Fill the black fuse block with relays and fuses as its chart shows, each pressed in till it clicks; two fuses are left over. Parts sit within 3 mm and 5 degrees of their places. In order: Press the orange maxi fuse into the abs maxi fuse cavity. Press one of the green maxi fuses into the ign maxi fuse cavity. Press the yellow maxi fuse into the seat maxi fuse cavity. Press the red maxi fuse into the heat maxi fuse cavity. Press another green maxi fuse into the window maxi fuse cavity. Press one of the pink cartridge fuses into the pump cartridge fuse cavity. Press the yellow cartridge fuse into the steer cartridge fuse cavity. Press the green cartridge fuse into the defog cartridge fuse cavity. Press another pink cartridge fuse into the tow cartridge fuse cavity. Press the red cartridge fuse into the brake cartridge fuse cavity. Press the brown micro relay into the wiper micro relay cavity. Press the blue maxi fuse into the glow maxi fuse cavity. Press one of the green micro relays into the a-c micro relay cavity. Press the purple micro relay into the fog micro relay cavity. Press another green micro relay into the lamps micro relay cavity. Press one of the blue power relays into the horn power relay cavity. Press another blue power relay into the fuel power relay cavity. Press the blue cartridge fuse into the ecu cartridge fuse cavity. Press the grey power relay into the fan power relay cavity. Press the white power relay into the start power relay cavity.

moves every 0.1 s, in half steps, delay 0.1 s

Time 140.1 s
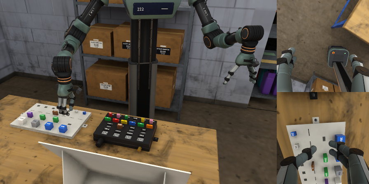C528 R414647475498600494473494404029t500476645i512522646m488522646e414579557 L626615498500600500402500481126t500575645i512426647m488426647e611583571

R419524514
R448530509
R475528506
R490516503
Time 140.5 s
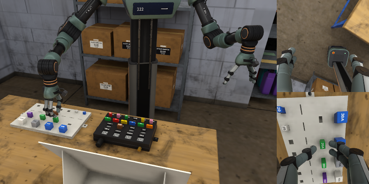C528 R399653477499600494473494404029t500476645i512522646m488522646e407574557 L626615498500600500402500481126t500575645i512426647m488426647e611583571

hold
hold
hold
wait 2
R503498503
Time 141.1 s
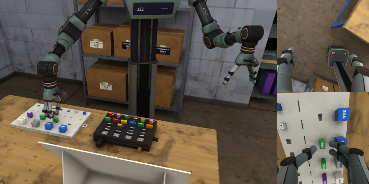C528 R399654477498600494473494404029t500476645i512522646m488522646e408574557 L626615498500600500402500481126t500575645i512426647m488426647e611583571

hold
R503498503
hold
hold
hold
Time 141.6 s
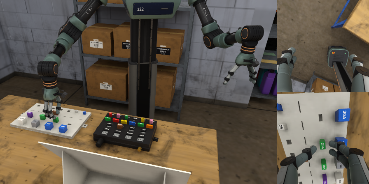C528 R399654477498600494474493404029t500476645i512522646m488522646e408574557 L626615498500600500402500481126t500575645i512426647m488426647e611583571

R501514502t500504500i500496500m500496500
R501528502
R501522502t500504500i500496500m500496500
R500510500t500504500i500496500m500495500
